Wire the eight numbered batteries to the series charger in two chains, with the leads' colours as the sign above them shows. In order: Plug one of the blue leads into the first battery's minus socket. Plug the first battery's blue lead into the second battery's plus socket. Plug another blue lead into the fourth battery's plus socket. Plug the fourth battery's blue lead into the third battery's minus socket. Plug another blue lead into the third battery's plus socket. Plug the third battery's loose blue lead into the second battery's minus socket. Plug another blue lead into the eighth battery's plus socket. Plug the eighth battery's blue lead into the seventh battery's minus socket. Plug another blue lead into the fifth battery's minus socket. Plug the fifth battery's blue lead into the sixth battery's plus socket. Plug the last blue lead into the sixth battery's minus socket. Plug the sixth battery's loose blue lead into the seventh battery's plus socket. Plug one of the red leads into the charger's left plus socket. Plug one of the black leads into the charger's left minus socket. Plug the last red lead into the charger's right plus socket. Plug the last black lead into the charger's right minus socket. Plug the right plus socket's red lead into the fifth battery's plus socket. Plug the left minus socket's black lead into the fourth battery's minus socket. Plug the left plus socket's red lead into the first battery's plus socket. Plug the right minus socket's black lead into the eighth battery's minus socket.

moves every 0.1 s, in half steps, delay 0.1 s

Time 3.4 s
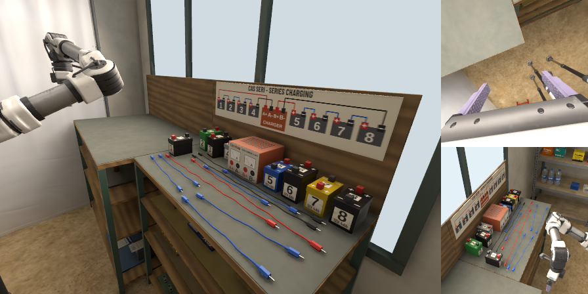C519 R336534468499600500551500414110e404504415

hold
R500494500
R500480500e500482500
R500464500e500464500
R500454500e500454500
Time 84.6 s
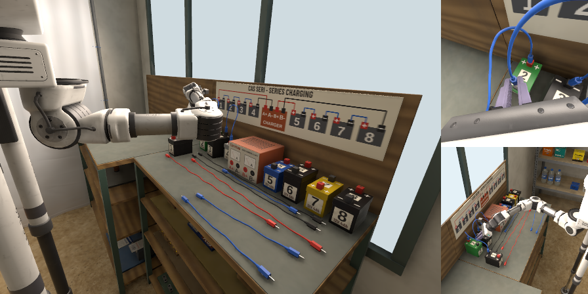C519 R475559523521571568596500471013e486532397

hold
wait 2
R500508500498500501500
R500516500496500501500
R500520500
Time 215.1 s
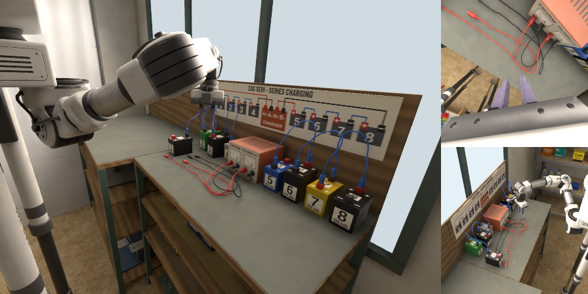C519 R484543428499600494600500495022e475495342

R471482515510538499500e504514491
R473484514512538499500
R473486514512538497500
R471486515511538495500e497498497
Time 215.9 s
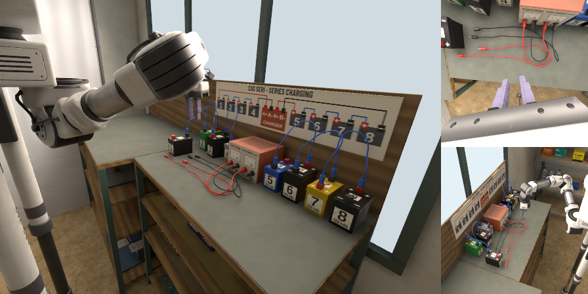C519 R472537434506599509583500444022e474495340

R472496519508536493500e503492516
R475502516508536491500e506498519
R481506512506530492500e508502519
R486508508505522494500e504498513
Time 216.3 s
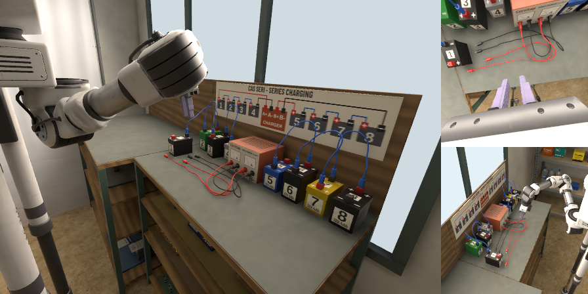C519 R466536438514598513565501424022e475495343

R492506507501514498500
hold
R500500500
hold
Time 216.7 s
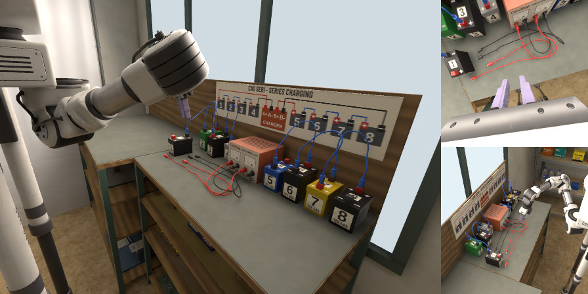C519 R464537439518598512556500417022e476494345

hold
R497506505499504502500
R495512510496508507500
R489522518493516512500e519514536
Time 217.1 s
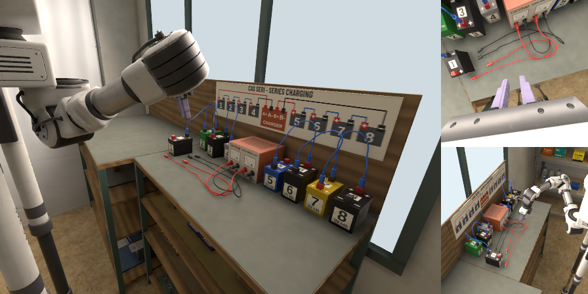C519 R464537439518598512555500417022e476494346

R484530523490524517500e528528552
R481538528490528522500e526528555
R481540528490528524500
R481538528490528524500
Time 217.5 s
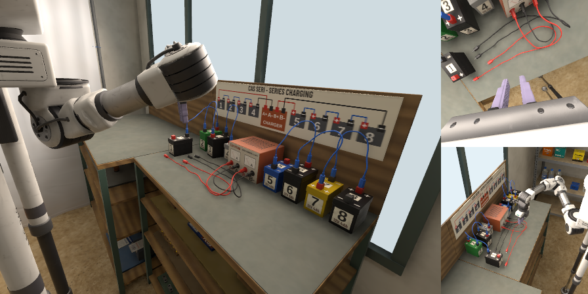C519 R461543444507600504542501409022e480498355

R481538528492528523500
R482538530495528524500
R482538530495528524500
R481538528497528524500
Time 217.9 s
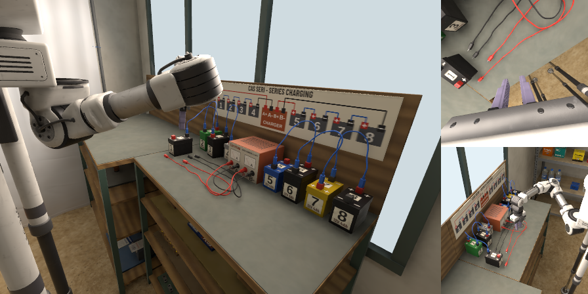C519 R457551450490599498522500403022e483502363

R482538530498528523500
R482538530499528525500
R482538530499528525500e509534510
R484536530502528527500
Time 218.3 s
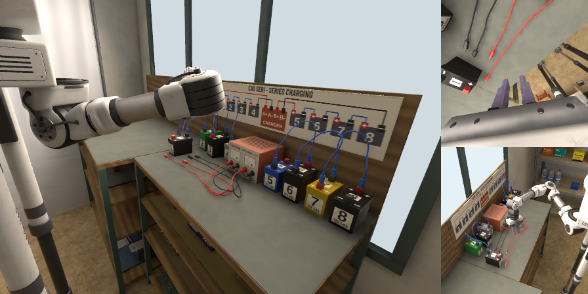C519 R453560456473596499502500400022e486510367

R483536528503528524500
R483538528505528524500
R482538530505528526500
R482538530507530525500
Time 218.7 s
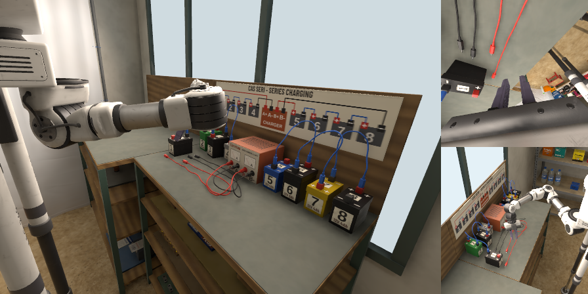C519 R449567462457590508482500402022e487518368

R482536530509530522500
R484536530509528522500
R482536530509528524500
R482536530511528524500e496556478
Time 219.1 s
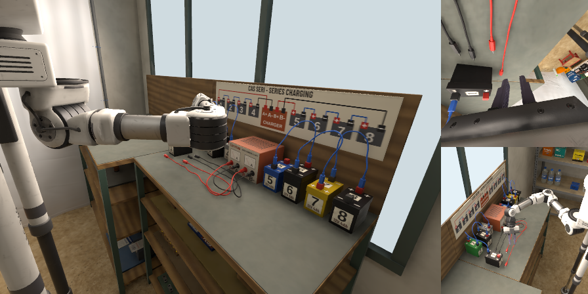C519 R446575468445580522462500407022e488530365

R482536530512528521500e494552473
R482536530514528521500
R480536531514530521500
R479534529516528518500
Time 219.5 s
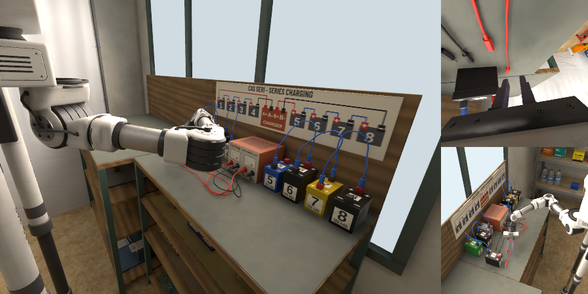C519 R442583475439568540444499417022e487542361

R479530527515526516500
R483520522512520513500
R490512515507514508500
R495506506503506503500
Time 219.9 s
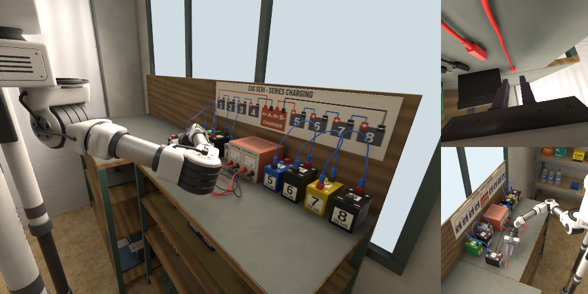C519 R438589480440556557430500428022e484553356

R498502501502502501500
R500500500
hold
hold
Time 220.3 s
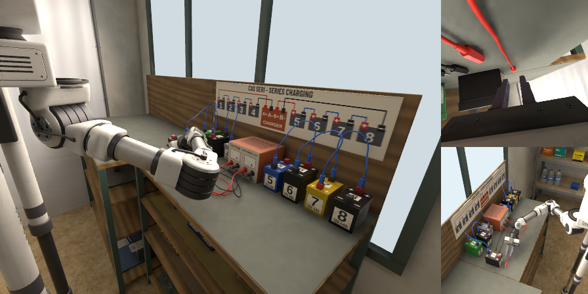C519 R437590481441554560428500430022e483555356

hold
R489512512500502500500
R478524523498504499500
R466536535498506499500e508494543
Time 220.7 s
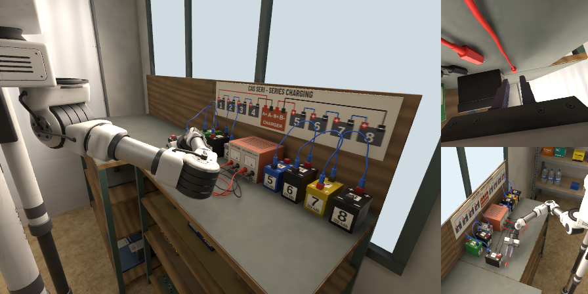C519 R436591483442554561428500431022e484555356

R466536539e510492547
R472530531e505500540
R481520520e502504527
hold
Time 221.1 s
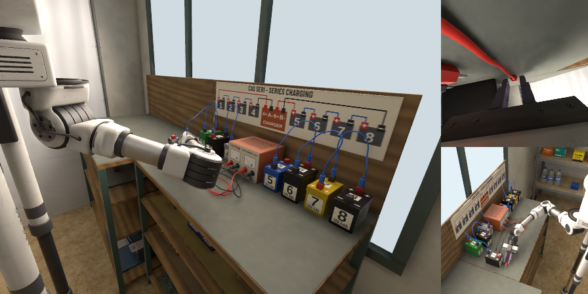C519 R429598489443555561426499433022e485554365

R497502503
hold
R501500502500502500478
hold
R500500500500500500500
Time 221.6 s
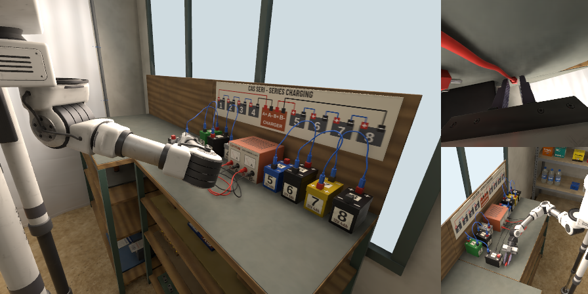C519 R429599490444555562426500433022e485554367

hold
hold
hold
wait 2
R506488492498500499500
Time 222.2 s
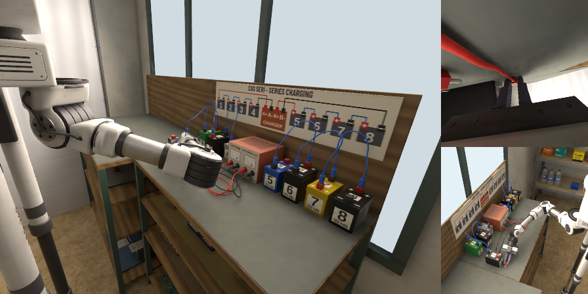C519 R429599490444555562426500433013e485554367

R515474479494498495500
R530454460488494489500
R542442444483490484500
R558438435479488479500
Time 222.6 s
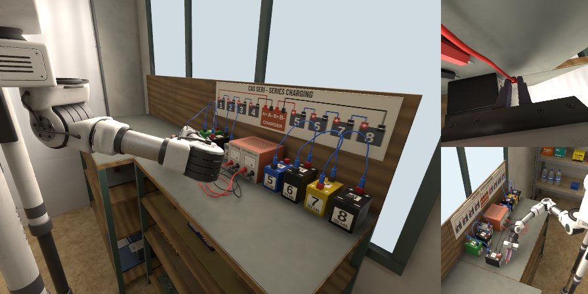C519 R433592485446561557427500431013e486549364

R566444433476488476500e504402472
R574448433473488472500e500402477
R579450435473486472500e496412478
R585450440475486472500e492420488
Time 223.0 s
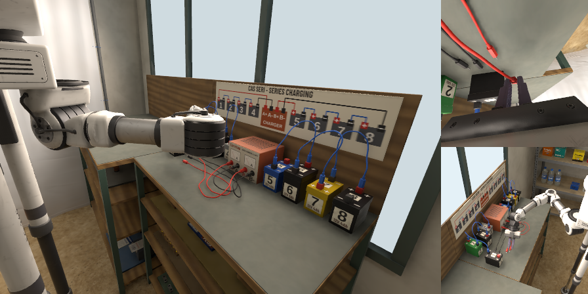C519 R447580471454579541433500426013e487530357

R590454443477486471500e490422493
R593458446477488471500
R596460449476488469500
R599460452476486469500
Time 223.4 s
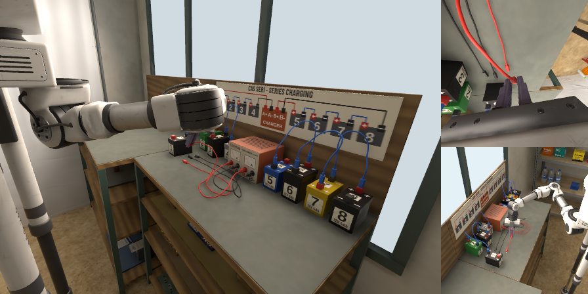C519 R466571459468592524440500420013e485515354

R602462456478486469500e486440508
R605464459480488468500e484442509
R605468461480488466500e492468509
R606470465480488466500e499490511
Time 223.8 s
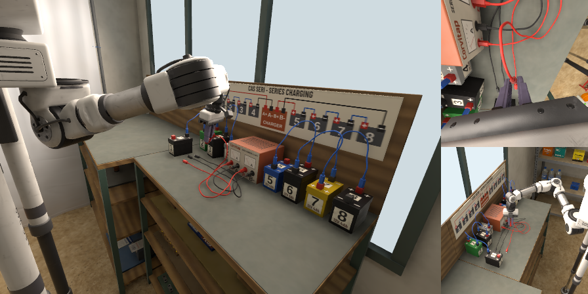C519 R487563450488599508448500415013e482503355

R608472469482486468500e498486513
R610474470482486468500e500492513
R612478471484488465500e503502512
R614482475486488465500
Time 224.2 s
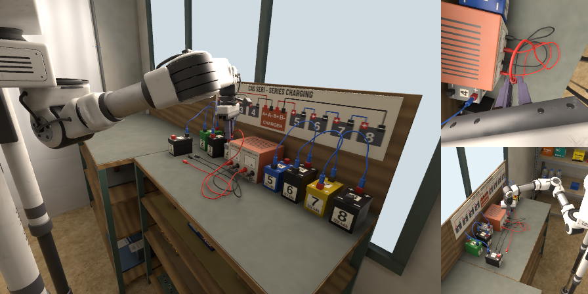C519 R509557443510599494456500410013e482500358

R615486479486488465500
R615490481486486465500
R618496482486486465500e508516512
R618504484488488466500e509524510
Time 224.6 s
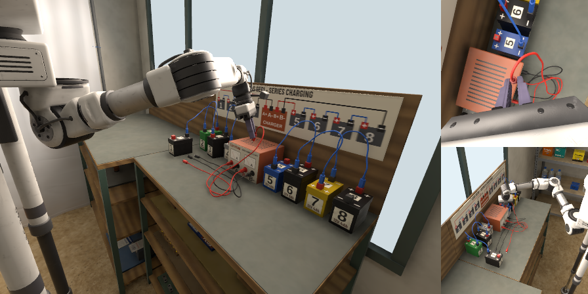C519 R532554438535593486464499407013e482500360

R615514487492490471500
R607528490494492479500
R595538489497496488500
R571542492500498494500
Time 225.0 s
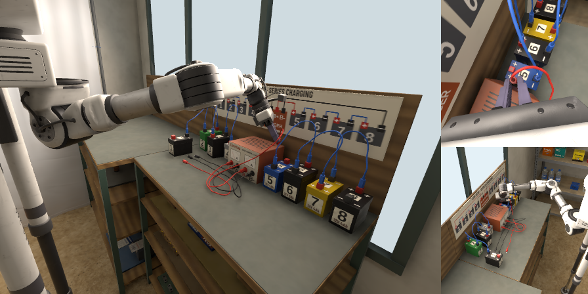C519 R555558435551585483470499405013e484505363

R544534495
R520520498
hold
hold
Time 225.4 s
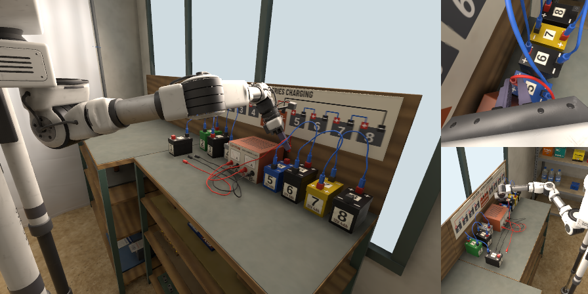C519 R563563434552584484470500404013e486510365

hold
hold
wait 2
R501512502498500499500
R501522502e501504504
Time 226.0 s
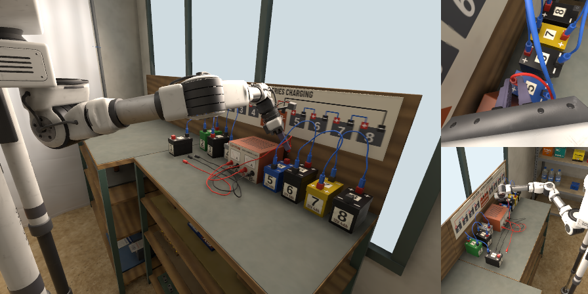C519 R563563434552584484471500404013e486510365

R501524502e501504502
R500518500
R500516500
R500516500
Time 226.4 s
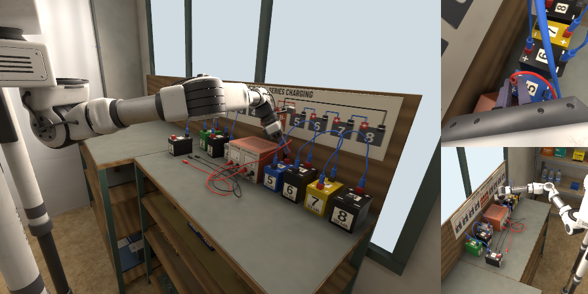C519 R563567434553583483470499404013e486512366

R500512500
hold
hold
hold
R502512499
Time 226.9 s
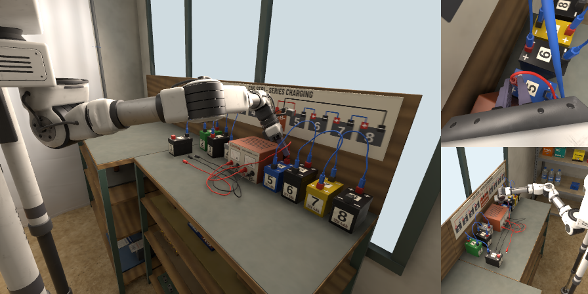C519 R563569434553583483471499404013e486513366

R502518499
R504524499
R506528498
R506526498
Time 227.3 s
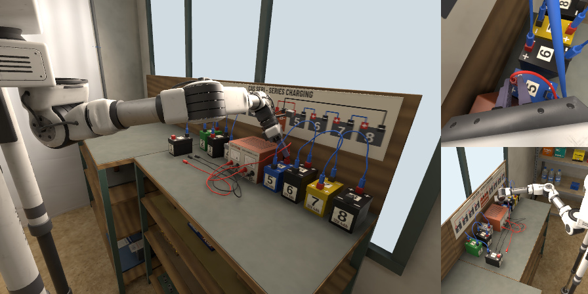C519 R563570435553583483471499404013e487514366

hold
R506520498501500502500
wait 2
R504510499
R502500499
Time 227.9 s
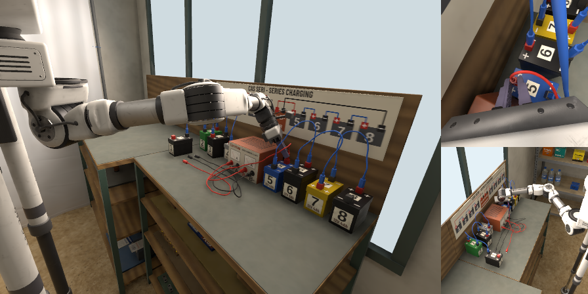C519 R563571435554582483471500404013e487514366

R500498500
hold
hold
R500498500500500500512
hold
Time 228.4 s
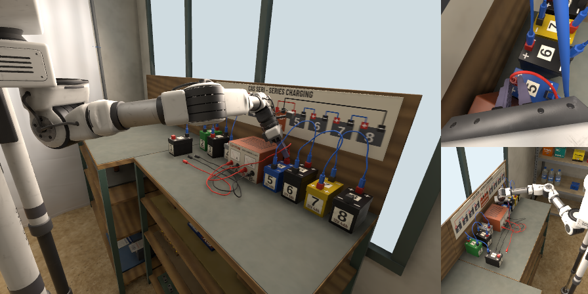C519 R563571434553583483471499404013e487514366

hold
R500498500
hold
hold
R498496501
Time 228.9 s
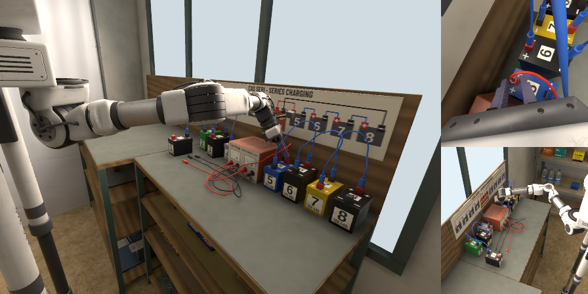C519 R563571434553583483471499404025e487514366

R492488502e498488501
R481476506501502502504e496480499
R468462511502504508500e494474502
R451458518504508515500
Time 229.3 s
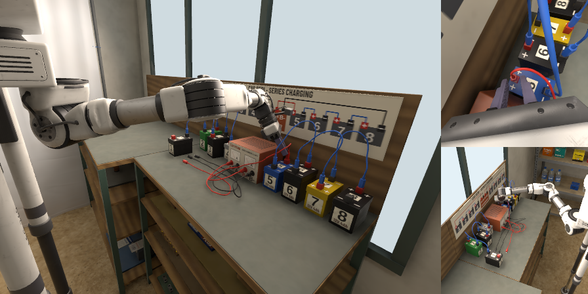C519 R560567435552584483470499405025e486512366

R434458525509512522500
R424468531510514528500
R418476534513516532500e498490515
R415484537514518533500
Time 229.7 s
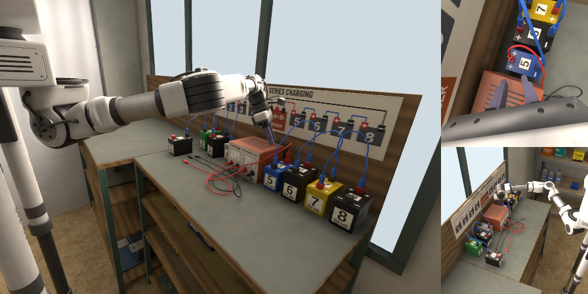C519 R547559441536592485462500407029e486508368

R414488540514518533500
R414492542516516533500
R416498541518516532500
R418500539518518532500e504518501
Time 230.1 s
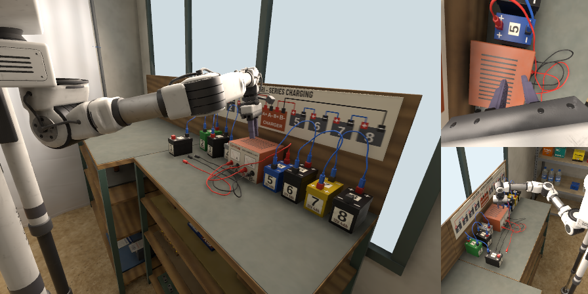C519 R529557449513599493451500413029e486509370

R419504538517518530500e504518499
R422506539519516528500e505524494
R426510540520514525500e506534492
R428512540520516525500e505534490
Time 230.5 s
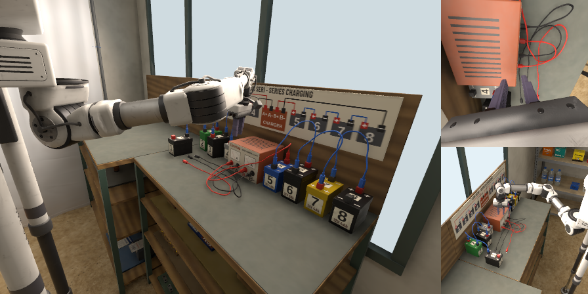C519 R512558457492600505441499419029e487514370

R428516540520516525500
R431520541520514525500
R433526540522514525500
R435530542521516523500
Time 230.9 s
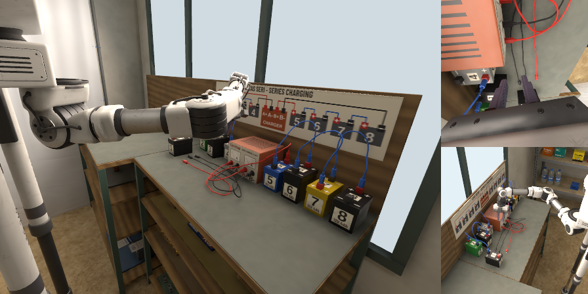C519 R498562466476595521433499426029e488522368

R439534541523516522500
R443540542523514522500e497564484
R449548540523514522500e494566481
R457556540525516520500
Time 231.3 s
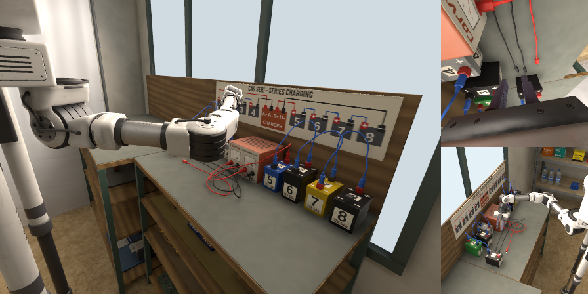C519 R485569474465585538425499434029e488535365

R467562537526516519500
R473564537525516520500
R479564535524514518500
R485556527521512515500
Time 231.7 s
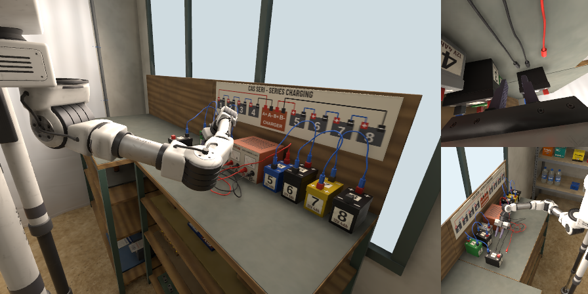C519 R478582482459572556418499443029e485552361

R490540517515508510500e482548489
R495522510509506504500e490524493
hold
hold
